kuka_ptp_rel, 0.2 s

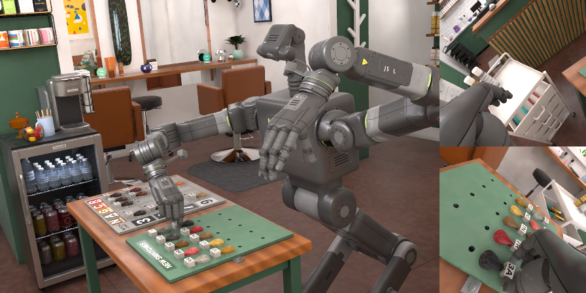R joints 83 35 -76 96 100 -65 -34, 472 -45 877, 0 0 -100, 1 100 0, 11, tips 15 28 124, 15 64 125, 6 44 74, -10 41 66, -21 39 59. L joints 3 111 30 98 105 -76 19, 440 434 1148, 0 0 -100, -100 0 0, 96, tips 15 12 123, 21 -106 124, 4 -106 125, -13 -107 122, -28 -104 102. Torso joints 226. Base. Camera 1007 1127 1430, -50 -83 -26, -84 53 -8

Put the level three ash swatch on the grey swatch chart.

R: PTP_REL {A1 0.45, A2 -0.07, A3 0.28, A4 -0.08, A5 0.31, A6 -0.48, A7 0.17}
R: GRIP(0.0)
R: SET_thumb({thumb_x 1.1, thumb_y 8.8, thumb_z -3.6})
R: SET_index({index_x 1.7, index_y -7.6, index_z -3.3})
R: SET_middle({middle_x 0.0, middle_y 0.0, middle_z -1.0})
R: SET_ring({ring_x 0.0, ring_y 0.0, ring_z -1.4})
R: SET_little({little_x 0.5, little_y 0.0, little_z -1.0})
